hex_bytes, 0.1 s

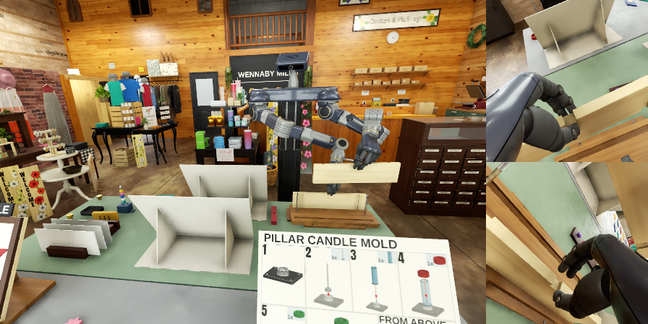R 408 479 1008, -36 93 1, -14 -4 -99, 25, tips 15 26 124, 24 67 126, 7 66 125, -10 41 65, -22 40 58. L 463 313 891, -35 94 4, 13 0 99, 12, tips 15 -32 124, 24 -60 125, 6 -58 125, -10 -43 56, -22 -42 50. Base. Camera 1446, -1 30 95, 100 3 0

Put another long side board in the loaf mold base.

7797FF755800800800BBD80080080080080080080080080080080080080C7FC80F808803845800800800FFF800800800800800800800800800800800800800800800800800800
